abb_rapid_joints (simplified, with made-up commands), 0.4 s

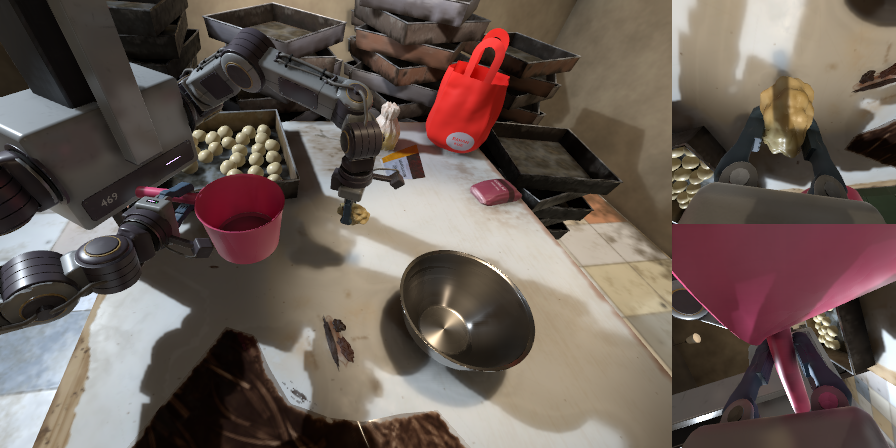R joints 105 66 76 134 5 -39 -3, 253 -43 255, -27 95 -17, 6 -16 -99, 16. L joints 130 -12 -17 61 -50 -62 54, 497 156 177, -1 0 -100, 17 -99 0, 31. Torso joints 369. Base. Camera 648 -305 638, -25 65 -72, 89 44 9
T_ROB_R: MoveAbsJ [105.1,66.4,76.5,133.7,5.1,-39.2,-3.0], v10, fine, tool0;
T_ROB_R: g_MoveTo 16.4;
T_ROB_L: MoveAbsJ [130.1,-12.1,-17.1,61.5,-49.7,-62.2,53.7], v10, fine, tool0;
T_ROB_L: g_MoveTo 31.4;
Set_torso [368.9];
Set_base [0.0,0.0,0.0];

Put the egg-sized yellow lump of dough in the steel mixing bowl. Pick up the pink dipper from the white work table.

T_ROB_R: MoveAbsJ [105.2,66.6,76.5,133.6,5.1,-39.5,-3.4], v300, fine, tool0;
T_ROB_R: g_MoveTo 1.3;
T_ROB_L: MoveAbsJ [130.1,-12.0,-16.9,61.3,-49.6,-62.3,53.8], v400, fine, tool0;
T_ROB_L: g_MoveTo 30.7;
Set_base [105.2,65.8,-8.1];
